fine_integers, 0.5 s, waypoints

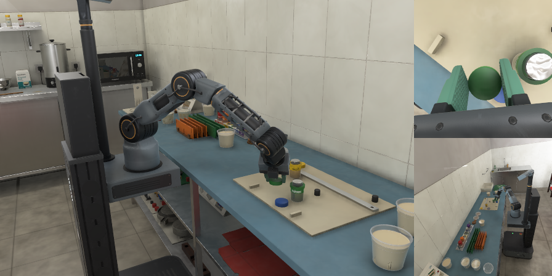R 406 -418 892, 40 39 -83, 71 -71 1, 43. Base. Camera -296 -1330 1390, 42 86 -30, 89 -45 -4
40621,-41806,89167,-26013,-10845,-7982,4298,0,0,0

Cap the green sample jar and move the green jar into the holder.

43813,-47846,91951,-26985,-9051,-8339,3331,-2,-1,-2
